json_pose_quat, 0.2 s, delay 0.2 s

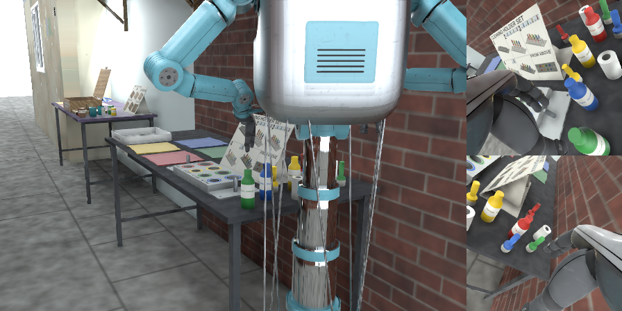R 250 -241 272, 0 0 -100, 98 18 0, 96, tips 15 -12 123, 21 106 124, 4 106 125. L 247 195 228, 0 0 -100, -98 20 0, 57, tips 15 -11 124, 21 -83 125, 4 -83 125. Base. Camera -1239 293 532, 97 -3 -22, -3 -100 0
{"right": {"position": [0.250, -0.241, 0.272], "rotation": [0.001, 0.642, 0.767, -0.002], "gripper": 0.096, "thumb": [0.015, -0.012, 0.123], "index": [0.021, 0.106, 0.124], "middle": [0.004, 0.106, 0.125]}, "left": {"position": [0.247, 0.195, 0.228], "rotation": [0.002, -0.632, 0.775, 0.001], "gripper": 0.057, "thumb": [0.015, -0.011, 0.124], "index": [0.021, -0.083, 0.125], "middle": [0.004, -0.083, 0.125]}, "base": [0.000, 0.000, 0.000]}

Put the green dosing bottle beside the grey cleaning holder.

{"right": {"position": [0.250, -0.241, 0.266]}, "left": {"position": [0.248, 0.195, 0.221]}}
